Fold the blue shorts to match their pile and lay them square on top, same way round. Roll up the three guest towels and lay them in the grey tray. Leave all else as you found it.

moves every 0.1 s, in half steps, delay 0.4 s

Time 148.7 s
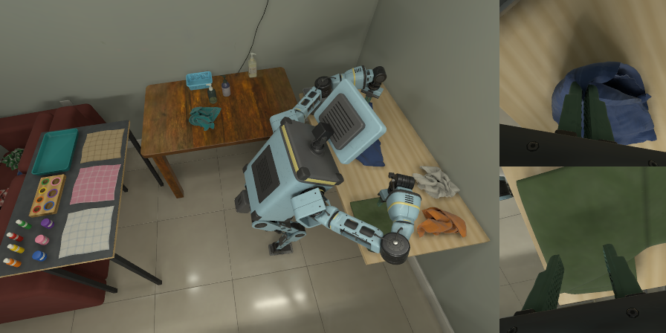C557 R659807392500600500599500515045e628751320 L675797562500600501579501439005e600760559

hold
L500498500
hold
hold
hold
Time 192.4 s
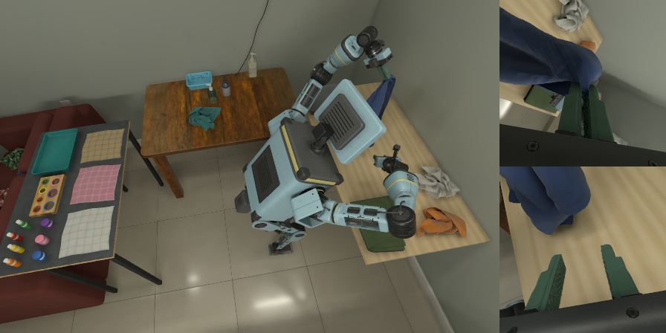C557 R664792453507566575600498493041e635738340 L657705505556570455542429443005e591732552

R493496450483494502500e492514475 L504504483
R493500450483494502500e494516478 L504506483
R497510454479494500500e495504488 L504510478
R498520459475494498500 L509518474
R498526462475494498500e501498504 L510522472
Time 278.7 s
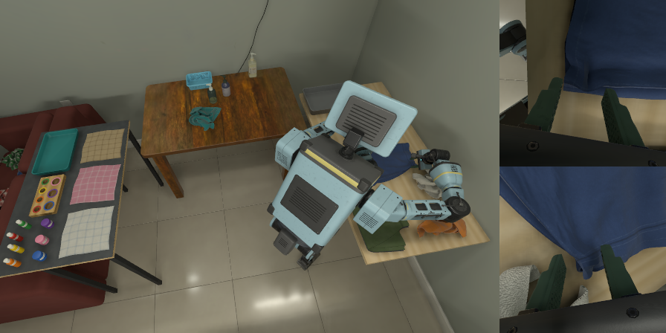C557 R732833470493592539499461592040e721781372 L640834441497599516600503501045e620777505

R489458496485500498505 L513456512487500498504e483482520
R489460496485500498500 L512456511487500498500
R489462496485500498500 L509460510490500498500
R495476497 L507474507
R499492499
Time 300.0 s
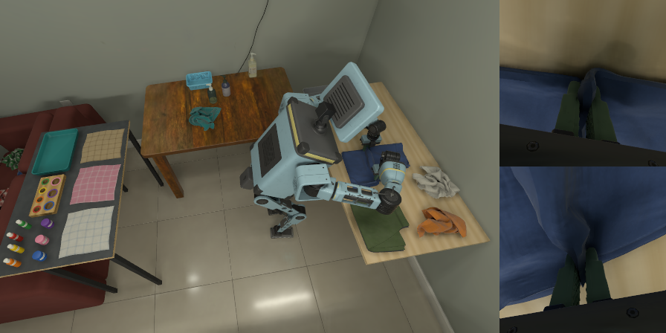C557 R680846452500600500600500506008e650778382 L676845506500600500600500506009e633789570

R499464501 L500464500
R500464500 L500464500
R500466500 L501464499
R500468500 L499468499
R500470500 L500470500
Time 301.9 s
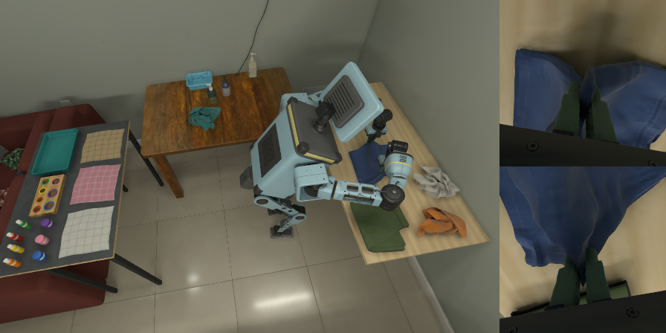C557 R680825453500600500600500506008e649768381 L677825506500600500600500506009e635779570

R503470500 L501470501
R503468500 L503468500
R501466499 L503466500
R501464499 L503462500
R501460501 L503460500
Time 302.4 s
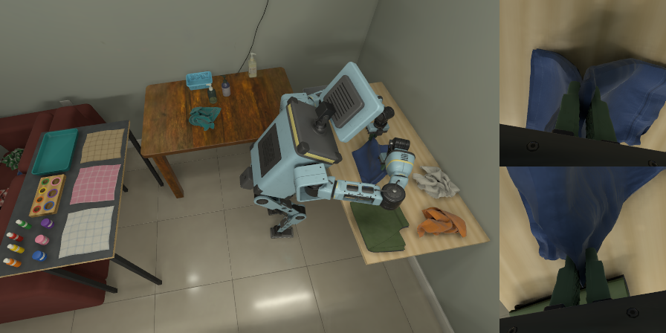C557 R680819453500600500600500506008e649766381 L677819506500600500600500506009e635776570

R501460501e496474504 L503460500e499476499
R503458500 L503456500e499460496
R501456499 L501454499e496454498
R501454499 L501454499499502499500e497462497
R503454500e496484504 L503456500e496462496
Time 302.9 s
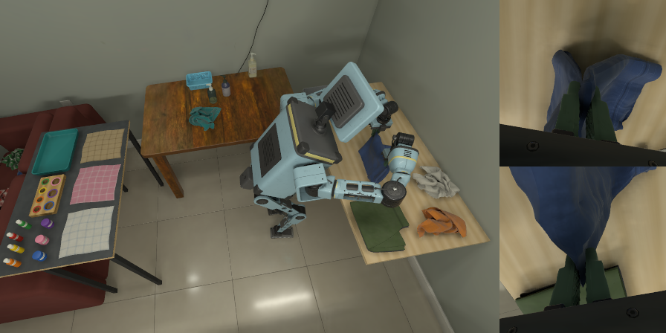C557 R681808453500600500600500506008e648760382 L678808506500600500600500506009e635770568

R504452502501498499500e497478505 L504454502e492454494
R503458500 L503456500e496462490
R503454500 L503452500e498468489
R500460500 L503458500e495470491
R501456501 L503456500e491462492
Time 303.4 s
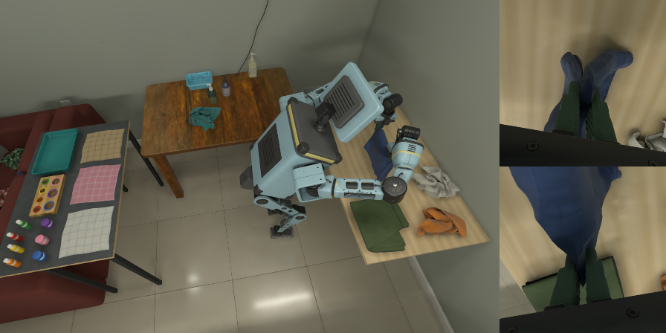C557 R681797453500600500600500506008e647755384 L679797506501600500600499505009e634761567

R503458500 L503458500e491466492
R501460499e491470508 L503460500e491466490
R501462499e485462508 L503462500e491464490
R501464501e490470509 L501464501e491468490
R501466501e492480509 L501466501
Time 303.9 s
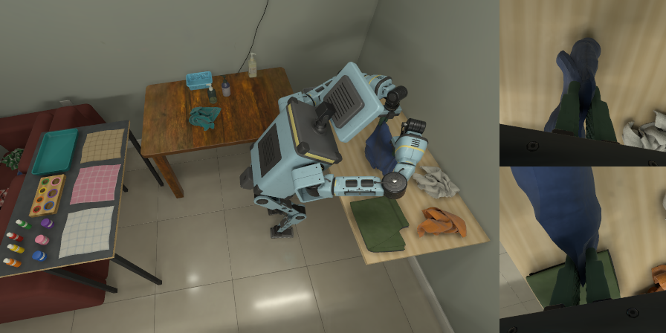C557 R682785453500600501600500506008e646749386 L679785506501600499600499505009e633751565

R503470500 L501468499
R501474499 L501472499
R500474500 L501474499
R500478500 L501480501
R500488500 L501488501
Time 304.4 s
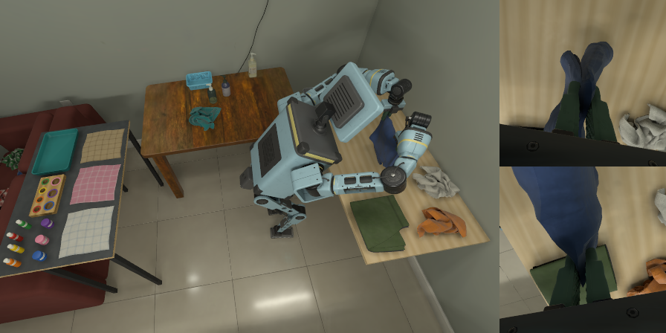C557 R683775453500600501600500506008e644742389 L680775506500600500600500505009e631743562

hold
hold
hold
hold
hold
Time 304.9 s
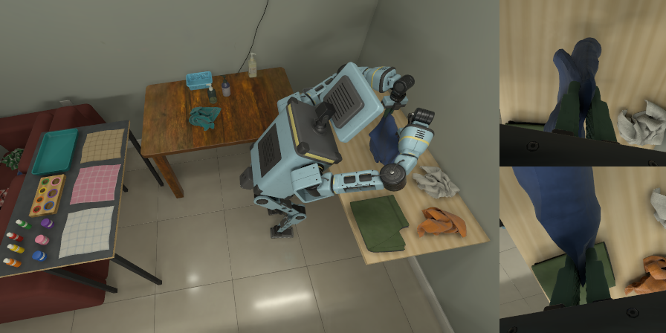C557 R683770453500600500600500506008e643739390 L680770506501600500600499505009e631740560

hold
hold
hold
hold
hold
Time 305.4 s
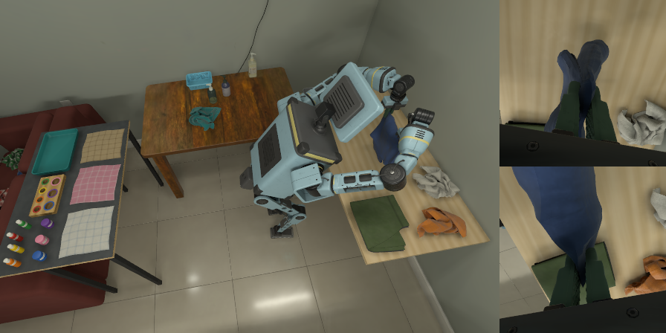C557 R683770453500600500600500506008e643739390 L681770506501600500600499505009e631740560

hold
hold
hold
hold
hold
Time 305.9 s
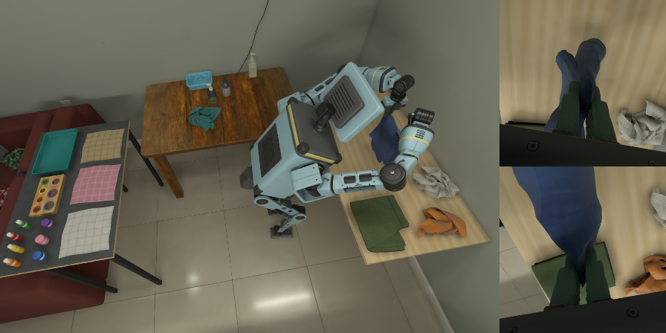C557 R683770453500600500600500506008e643739390 L681770506501600500600499505009e631740560

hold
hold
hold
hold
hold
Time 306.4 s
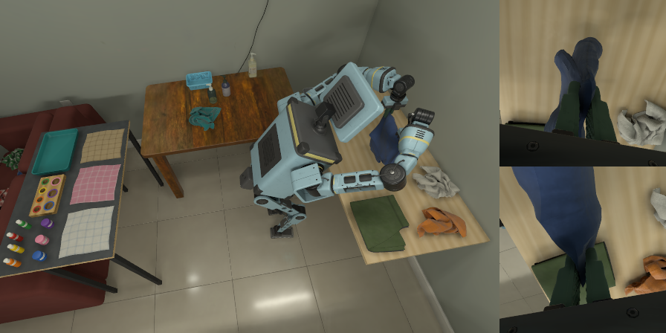C557 R683770453500600500600500506008e643739390 L681770506501600500600499505009e631740560

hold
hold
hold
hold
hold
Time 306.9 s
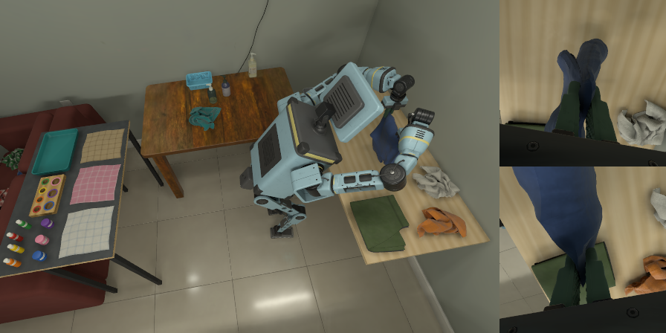C557 R683770453500600500600500506008e643739390 L681770506501600500600499505009e631740560

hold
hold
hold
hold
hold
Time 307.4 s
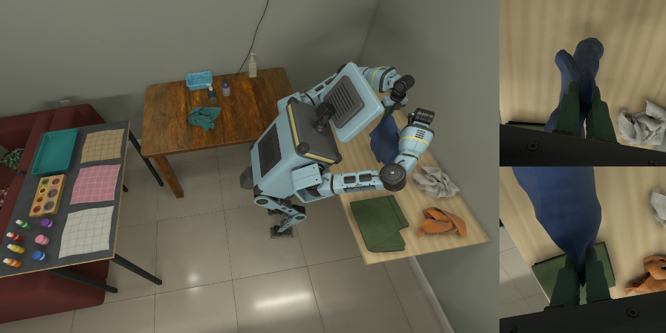C557 R683770453500600500600500506008e643739390 L681770506501600500600499505009e631740560

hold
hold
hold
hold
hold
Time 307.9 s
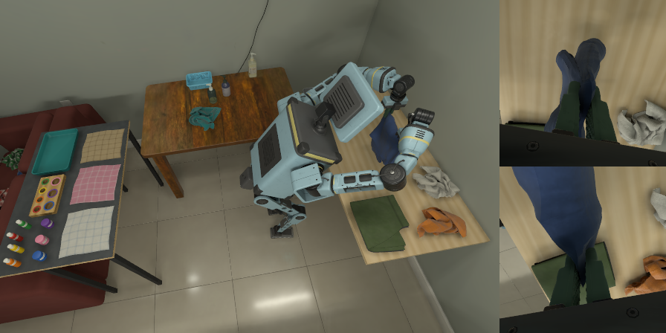C557 R683770453500600500600500506008e643739390 L681770506501600500600499505009e631740560

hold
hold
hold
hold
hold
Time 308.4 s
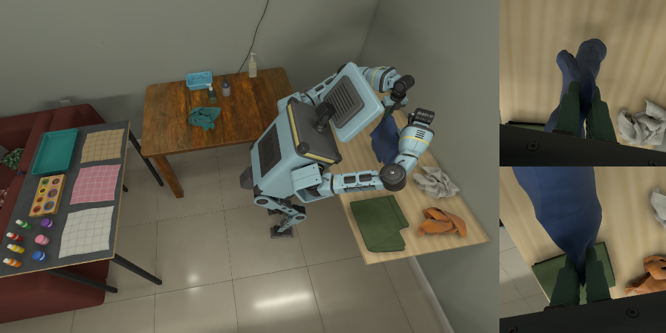C557 R683770453500600500600500506008e643739390 L681770506501600500600499505009e631740560

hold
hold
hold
B499498500
B499496501
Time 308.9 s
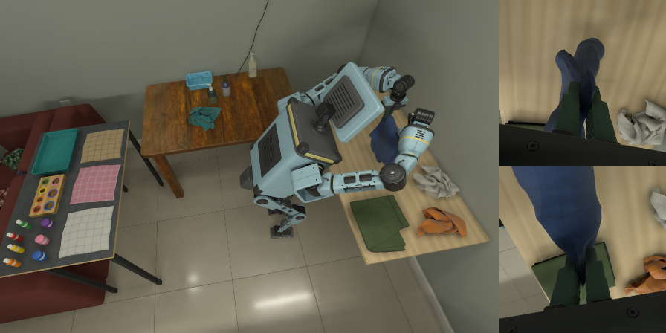C557 R683770453500600500600500506008e643739390 L681770506501600500600499505009e631740560

B498493501
B496490501
B495486501
B494483502
B493481503
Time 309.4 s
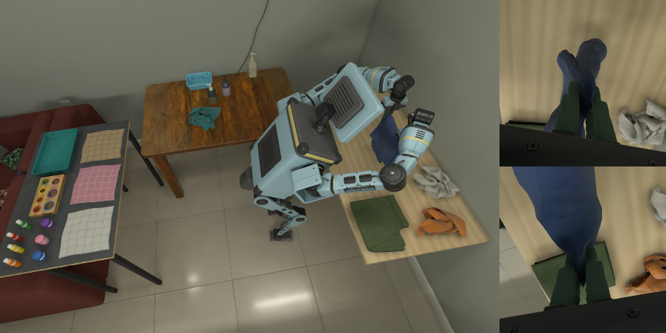C557 R683770452500600500600500507008e643739390 L680770505501600500600499505009e630740559

B492479503
B491476503
L499498499 B490473503
B489471503
B489469503
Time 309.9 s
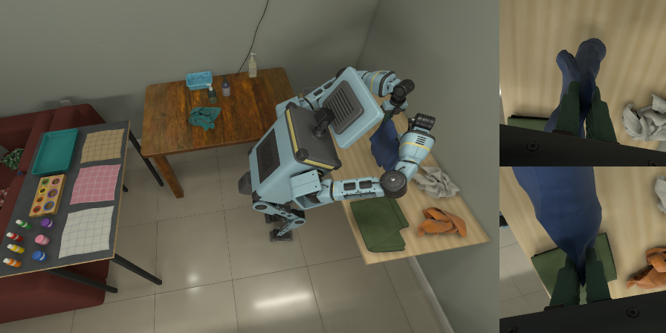C557 R680770443500600500600500507008e640739380 L677770496501600500600499506009e626740549

B488467504
B487466504
B487465504
B487464504
B486463505
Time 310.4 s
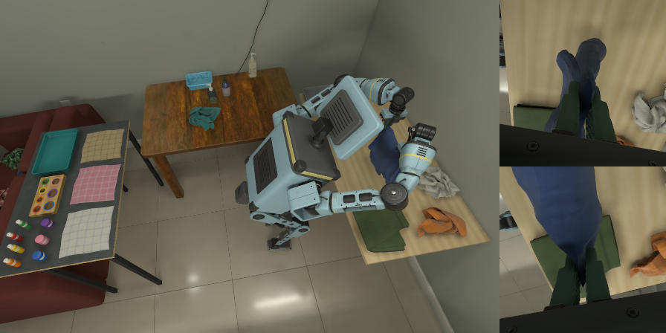C557 R676770429500600500600500508008e637739368 L672770482501600500600499507009e622740537

B486462505
B486461505
B486461504
B486461504
B486462505
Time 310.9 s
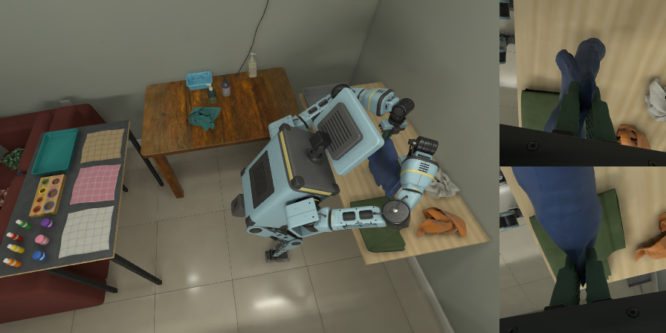C557 R671771411500600500599500510008e633739349 L666770464501600500600499509009e615740518

B486463505
B487464504
B487464504
B487466504
B488467504
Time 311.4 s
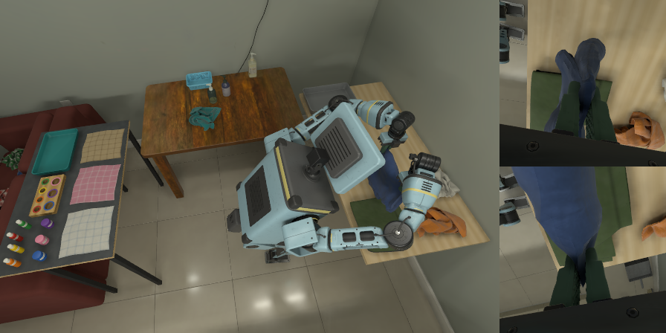C557 R665770391500600501599500512008e629739328 L660770444501600500599499511009e608740497

B489469504
B490471504
B490474503
B491476502
B492478502
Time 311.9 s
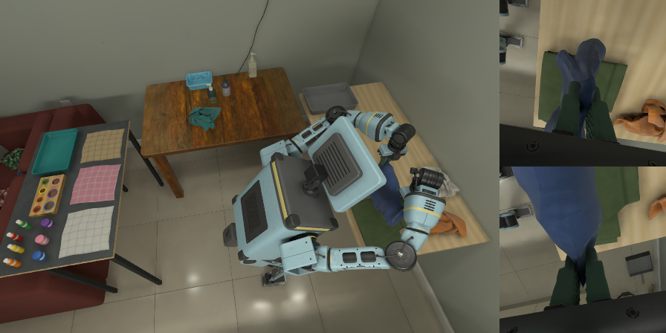C557 R661770373500600500599500513008e626739310 L654770426501600500599499512009e601740478

B493480503
B494483502
B495487502
B496490501
B497493501
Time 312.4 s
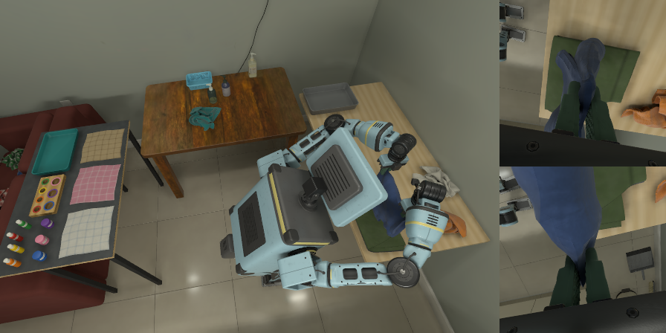C557 R658770361500600501599500515008e623739296 L651770413501600500599499513009e597740464

B498496500
hold
hold
hold
hold
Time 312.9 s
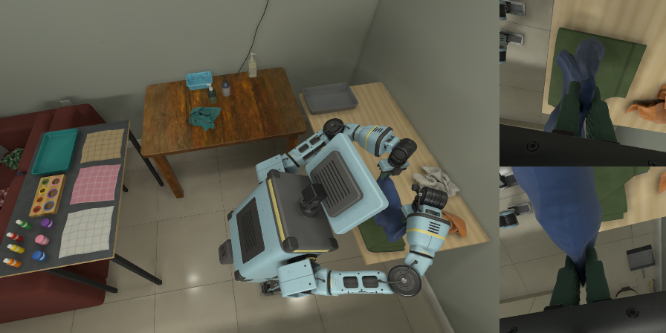C557 R656770355500600501599500515008e622739290 L649770408501600500599499514009e595740457

hold
hold
hold
hold
hold
